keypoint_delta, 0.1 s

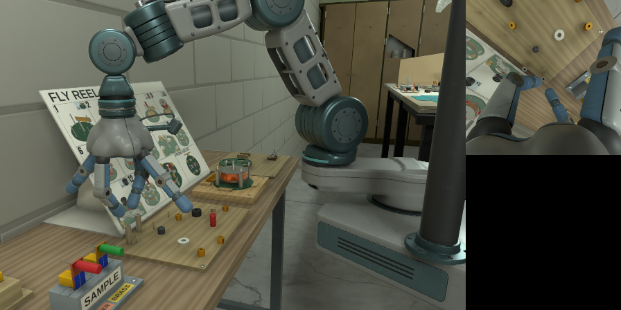R -194 238 579, 0 100 0, -37 0 -93, 16, tips 0 -18 157, 124 0 139, 0 17 157, -124 0 138. Base. Camera 317, 0 25 97, 100 1 0

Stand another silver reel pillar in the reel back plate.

R500518500502500505498500495t500497500i500500500m500503500r500500500 B500500500
